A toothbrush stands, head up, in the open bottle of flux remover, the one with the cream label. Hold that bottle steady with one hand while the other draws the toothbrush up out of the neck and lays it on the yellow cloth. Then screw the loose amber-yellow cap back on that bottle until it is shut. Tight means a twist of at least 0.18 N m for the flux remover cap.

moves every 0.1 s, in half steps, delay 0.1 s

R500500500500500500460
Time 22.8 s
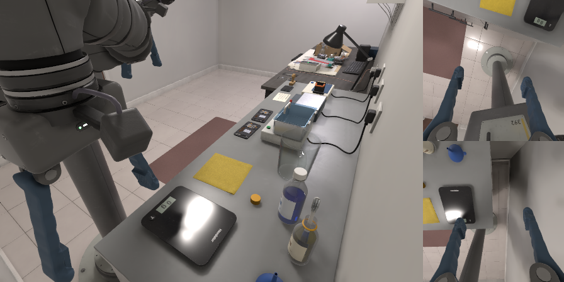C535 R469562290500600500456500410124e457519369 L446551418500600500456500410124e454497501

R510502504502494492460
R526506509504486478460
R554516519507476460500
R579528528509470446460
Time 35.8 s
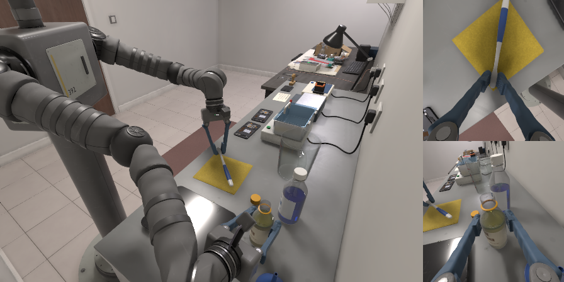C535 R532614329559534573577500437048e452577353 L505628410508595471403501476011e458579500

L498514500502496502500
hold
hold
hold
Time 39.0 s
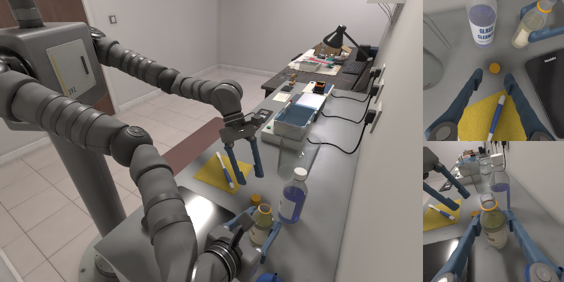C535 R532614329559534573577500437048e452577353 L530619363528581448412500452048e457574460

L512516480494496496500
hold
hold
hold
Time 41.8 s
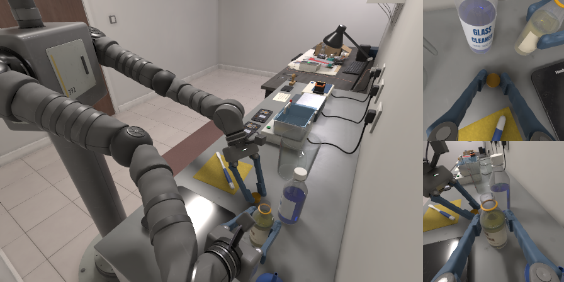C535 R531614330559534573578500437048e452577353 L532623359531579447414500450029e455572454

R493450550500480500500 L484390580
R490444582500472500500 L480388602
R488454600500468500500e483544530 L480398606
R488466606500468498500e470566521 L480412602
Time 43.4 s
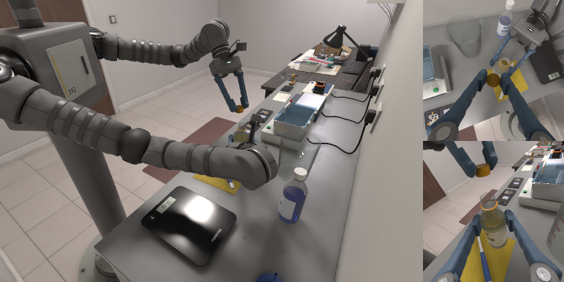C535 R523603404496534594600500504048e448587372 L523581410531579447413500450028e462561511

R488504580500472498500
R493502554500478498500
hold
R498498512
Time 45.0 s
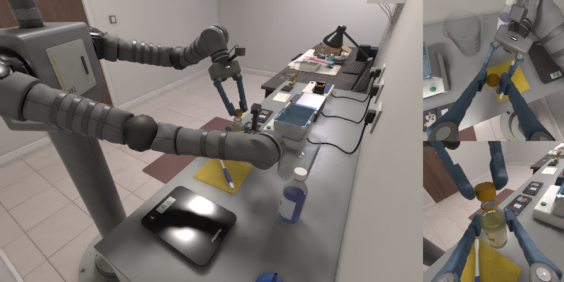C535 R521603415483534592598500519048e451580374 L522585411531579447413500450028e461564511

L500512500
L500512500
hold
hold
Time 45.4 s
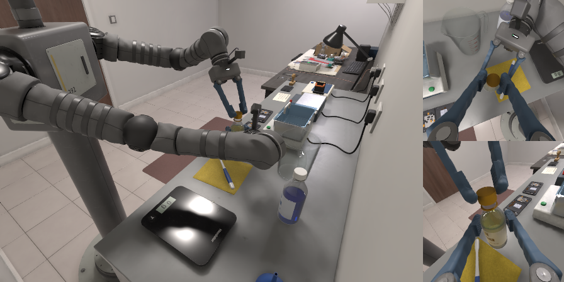C535 R521603415483534592598500519048e451580374 L522586411531579447413500450029e461565512

L500502500
hold
hold
L500500500500500500514
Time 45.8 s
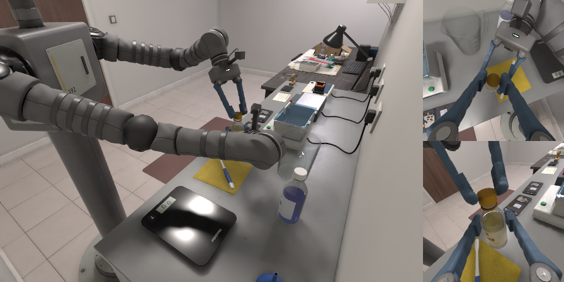C535 R521603415483534592598500519048e451580374 L522587411531579447413500450028e460565512

hold
hold
hold
L500500500504500502500
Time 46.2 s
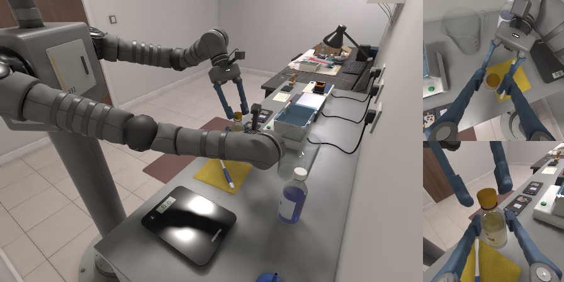C535 R521603415483534592598500519048e451580374 L522587411531579447413500450043e461565512

L500502500516500508500
L500504500530500517500
L498506502547500527500
L498506504557500533500
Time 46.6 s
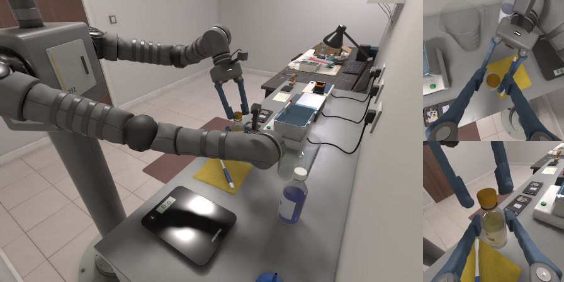C535 R521603415483534592598500519048e451580374 L522588411525587457413500450043e464557506

L498502506563500537500
L498500506561500535500
L498498506553498529500
L498496506544498523500
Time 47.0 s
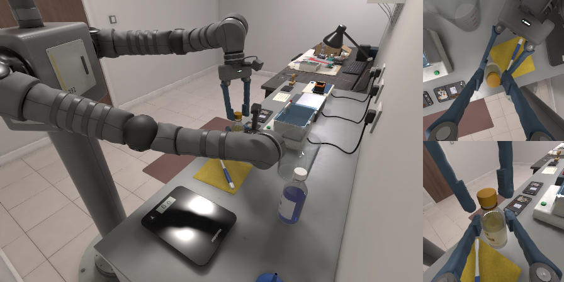C535 R521603415483534592598500519048e451580374 L522588411506599488413499451043e467538484

hold
hold
hold
L500500500502500500500
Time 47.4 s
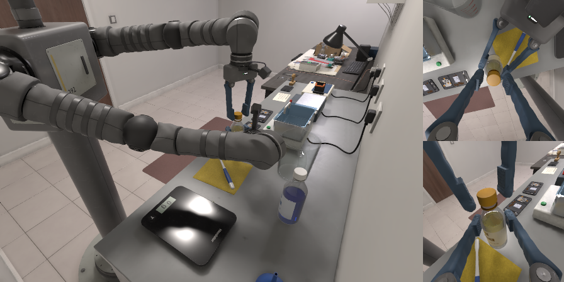C535 R521603415483534592598500519048e451580374 L522588412500600500413500450043e466533474

hold
hold
L500500500500500500478
hold
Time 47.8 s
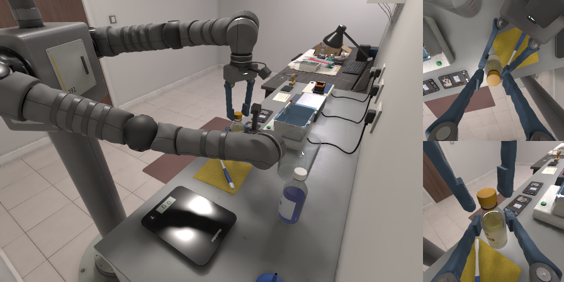C535 R521603415483534592598500519048e451580374 L522588412500600500413500450043e466533473

hold
hold
hold
L500500500500516500500
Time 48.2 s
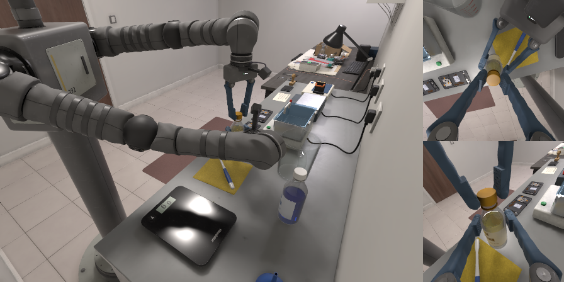C535 R521603415483534592598500519048e451580374 L522588412500600500413500450028e466533473

L500500500500540500500
L500500500500576500490
L500500500500608500500
L500500500500630500500
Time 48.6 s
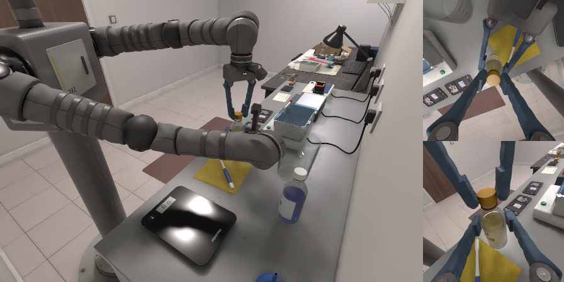C535 R521603415483534592598500518048e451580374 L522588412500600500402500480028e466532473

L500500500500642500500
L500500500500648500500
L500500502500650500500
L500500502500650500500
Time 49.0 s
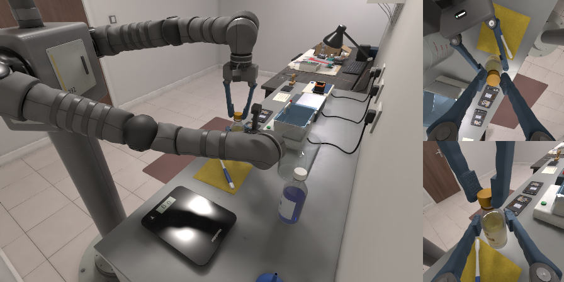C535 R521603415483534592598500518048e451580374 L521588412500600500417500556028e465529474

L500500502500650500500
L502500500500650500500
L502500500502650500500
L502500500502650500500
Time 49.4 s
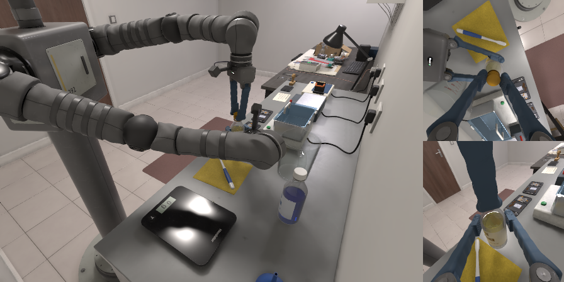C535 R521603415483534592598500518048e451580374 L521588412500600500484500599028e465527473

L502500500500650500500e498496498
L502500500500650500500
L502500502500650500500
L500500500500650500500
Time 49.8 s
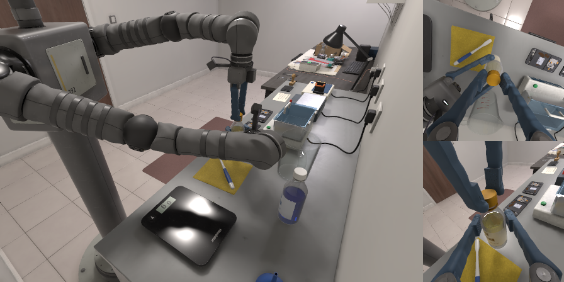C535 R521603415483534592598500518048e451580374 L521588412499600500561500579028e465526473

L500500500500650498500
L500500500500650500500
L500500500500650500500
L500500500500644500500
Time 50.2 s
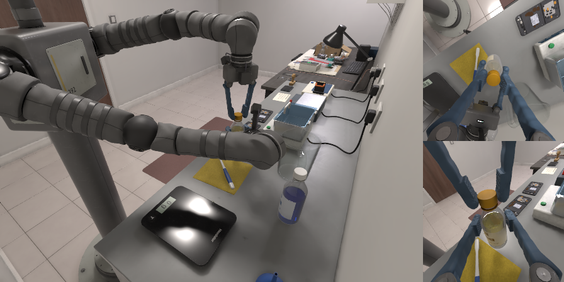C535 R521603415483534592598500518048e451580374 L521589412500600500600500509028e464524473

L500500500500634500500
L500500500500618500500
L500500500500600500500
L500500500500580500500
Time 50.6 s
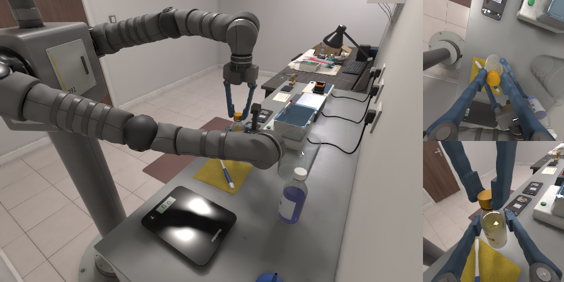C535 R521603415483534592598499518048e451580374 L522589412500600500583500444028e464523472

L500500500500564500500
L500500500500548500500
L500500500500538500500
L500500500500530500500
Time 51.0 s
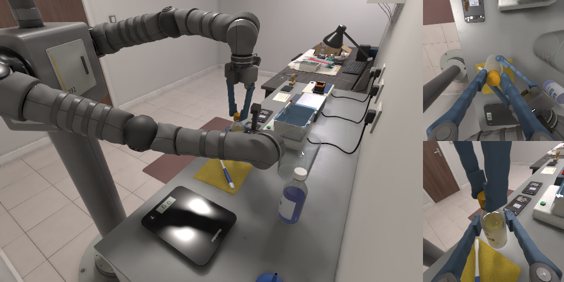C535 R521603415484535592598499518048e451581374 L522589412500600500563500422028e464522472

L498500500500526500500
L498500500500518500500
hold
L498500500500506500500
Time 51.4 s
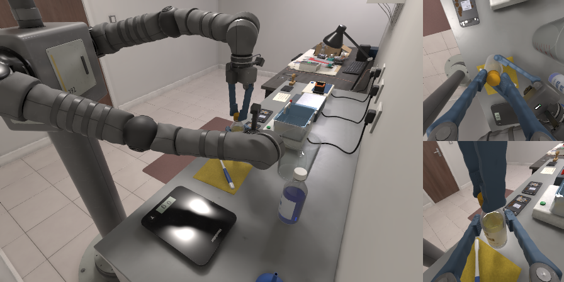C535 R521603415484534592598499518048e451581374 L522589412500600500554500416028e464522472

hold
hold
L500500500500502500522
hold
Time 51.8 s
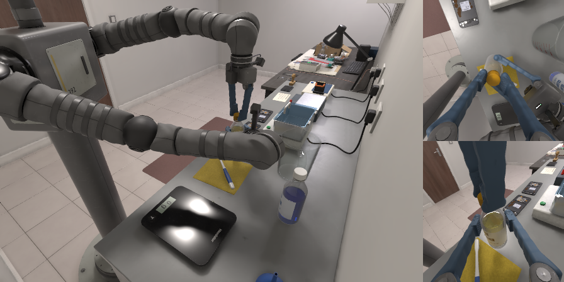C535 R521603415484534592598499518048e451581374 L522589412500600500554500416028e464522472

hold
hold
hold
hold
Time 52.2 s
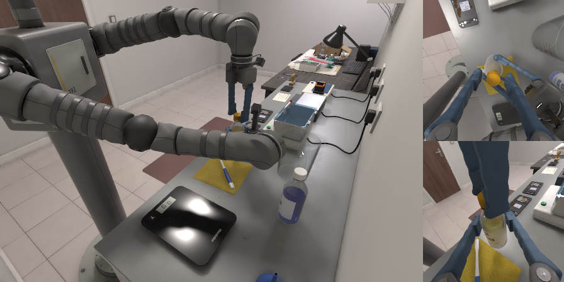C535 R521603415483534592598500519048e451580374 L522589412500600500553500415050e464522472

L498492500
L496468502
L490440510
L477412526
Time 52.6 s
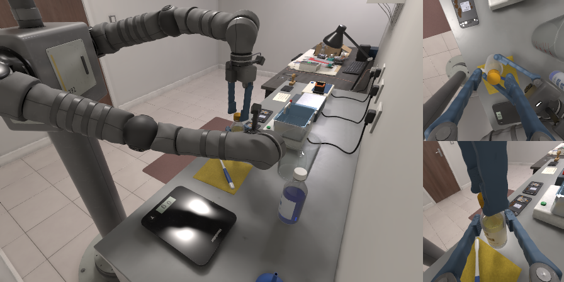C535 R521603415483534592598500519048e451580374 L521585412500600500553500415050e463520473

R502492498500502500500 L463406541
R506470488500510500500 L449420557e490446592
R515448470500522500500 L441448565
R525436436500538500500 L443476563
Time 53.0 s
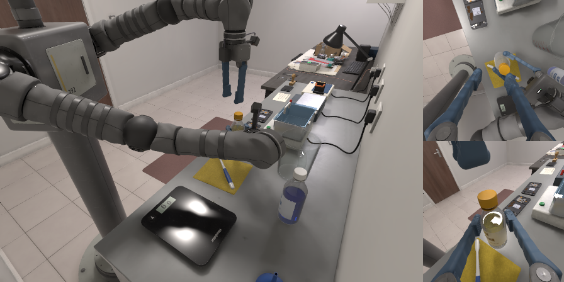C535 R522600413487535593599499514048e450582375 L514572420501600500553500415050e462511485

R534438405500550502500 L451492553
R539452375502558500500 L467500533
R539470359502562500500
R535486351502562500500 L494500506
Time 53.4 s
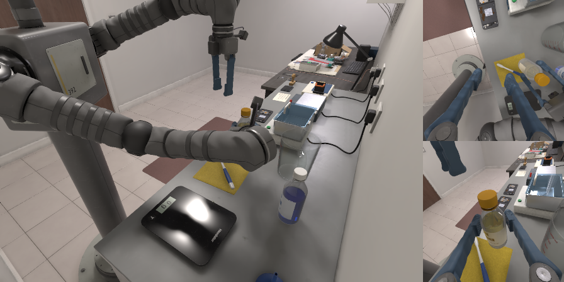C535 R528591396514534593599499485048e448587376 L508571427501600500553500415050e461509496

R531498345500562502500e494510498
R527506343500560502500e498504496
R525514340500560500500e502496498
R523520340500560500500e508488500
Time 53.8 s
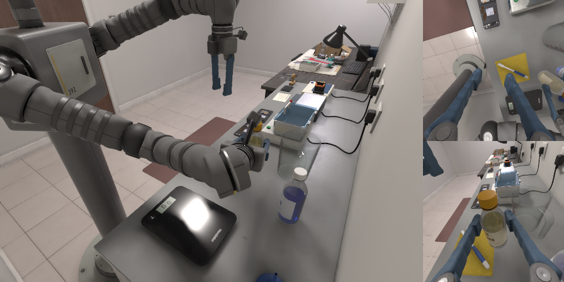C535 R533592368547534581586500450048e447588376 L508571427500600500553500415050e461509496

R523526342500560500500e510480502
R521532342498560500500
R523538344498560500500
R525546344498560502500
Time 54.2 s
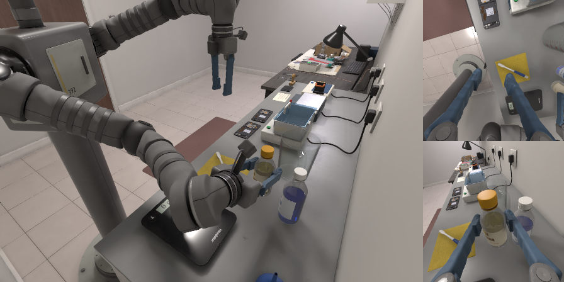C535 R536596346568534565569500427048e449584375 L508571427500600500553500415050e461509496

R533552351500560502500
R545562361500560502500
R556566383500556500500
R568566415498548500500e514466494
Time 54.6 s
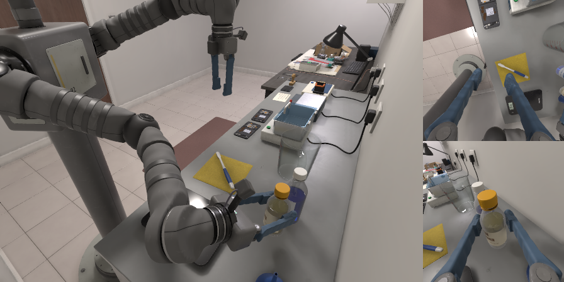C535 R542605324585534541543501410048e452578373 L508571427500600500553500415050e461509496

R573560447498538500500e512470494
R569546475498526502500e514466496
R556532493498516500500e514464496
R536516503e510470498
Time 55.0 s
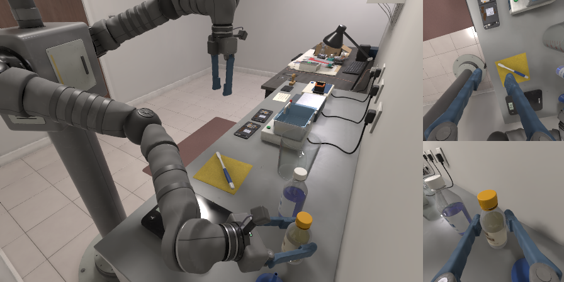C535 R553614317591534525526500404048e454573372 L508571427500600500553500415050e461509496

R520506504500504500500
hold
hold
hold
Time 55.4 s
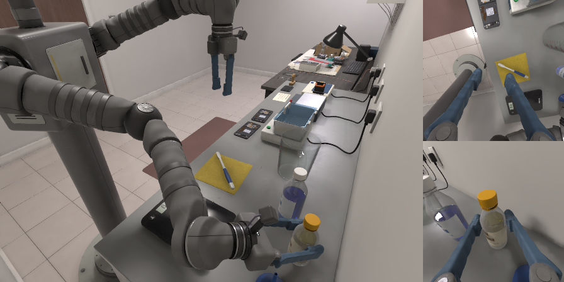C535 R554614317591534524525500403048e455570372 L508571427500600500553500415050e461509496

R500500500
hold
hold
hold
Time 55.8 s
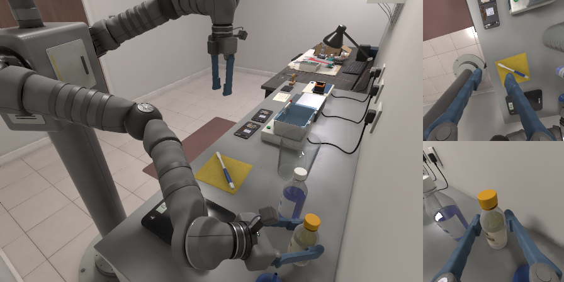C535 R554614317591534524525500403048e455570372 L508571427500600500553500415050e461509496

hold
hold
hold
hold
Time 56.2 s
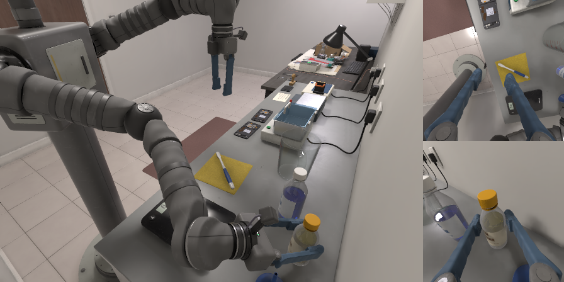C535 R554614317591534524525500403048e455570372 L508571427500600500553500415050e461509496

hold
R500500500500500500526
hold
hold
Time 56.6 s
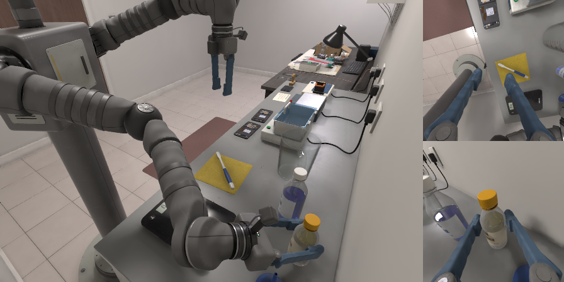C535 R554614317591534524525500403048e455570372 L508571427500600500553500415050e461509496

hold
hold
hold
R492496498
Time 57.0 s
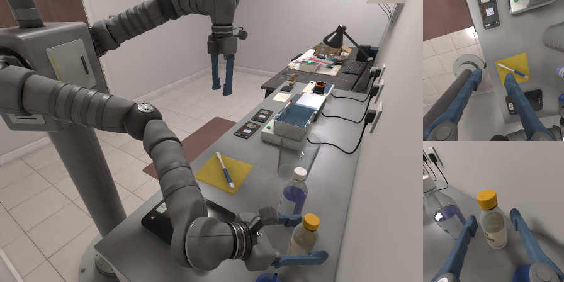C535 R554614317591534524525500403074e455571372 L508571427500600500553500415050e461509496

R472490493
R448480489
R426468483
R414458478
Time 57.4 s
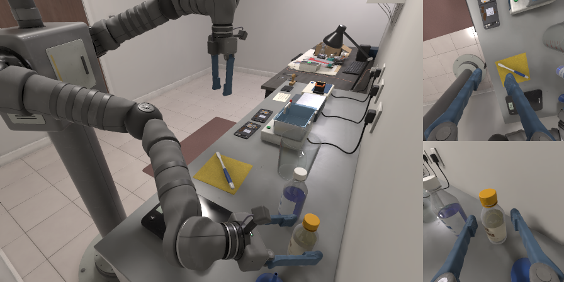C535 R548612316591534524525500403074e455571375 L508571427500600500553500415050e461509496

R414452478
R420450478
R434452485
R452460489
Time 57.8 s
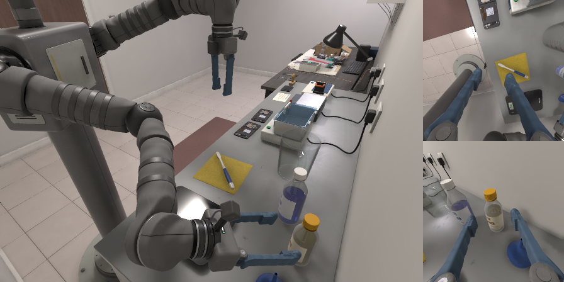C535 R535604312591534523525500403074e454573377 L508571427500600500553500415050e461509496

R472474493
hold
hold
hold
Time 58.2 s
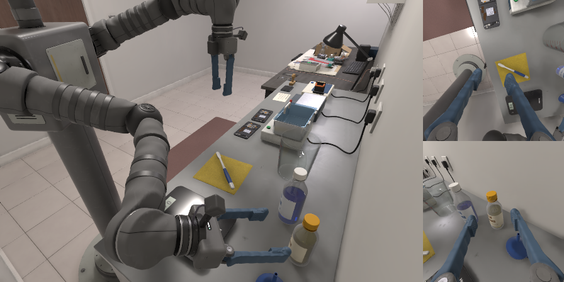C535 R531601312591534524525500403074e454574377 L508571427500600500553500415050e461509496

hold
hold
hold
hold
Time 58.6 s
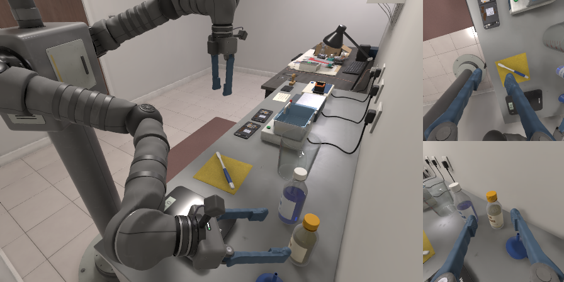C535 R531601311591534524525500403074e454574377 L508571427500600500553500415050e461509496

hold
hold
hold
hold
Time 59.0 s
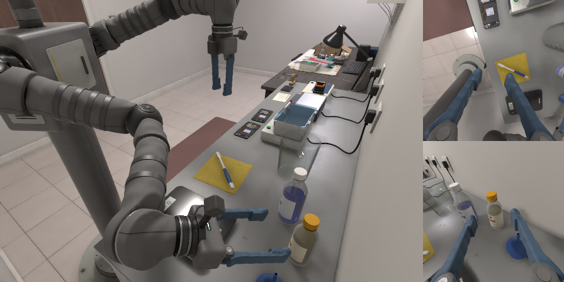C535 R531601311591534524525500403074e454574377 L508571427500600500553500415050e461509496

hold
hold
hold
hold
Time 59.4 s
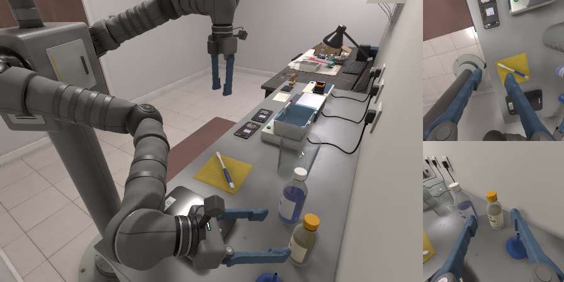C535 R531601311591534524525500403074e454574377 L508571427500600500553500415050e461509496

hold
hold
hold
hold
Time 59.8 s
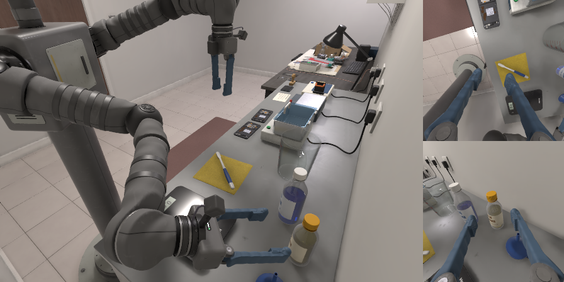C535 R531601311591534524525500403074e454574377 L508571427500600500553500415050e461509496

done
